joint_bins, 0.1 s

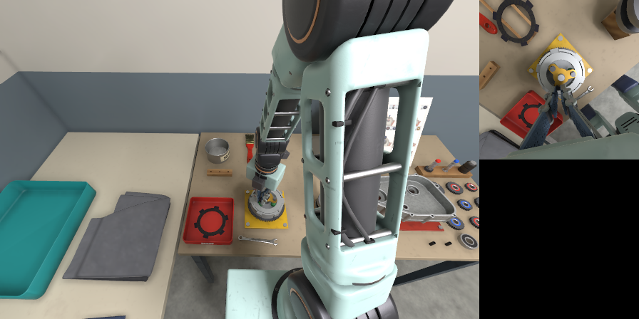R joints -20 23 -9 137 9 21 34, 346 71 120, -1 0 -100, -50 -87 0, 9. Torso joints 401. Base. Camera -4 136 752, 63 1 -77, 2 -100 0

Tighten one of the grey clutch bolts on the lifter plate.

118 129 117 127 140 129 160 0 128 128 128 128
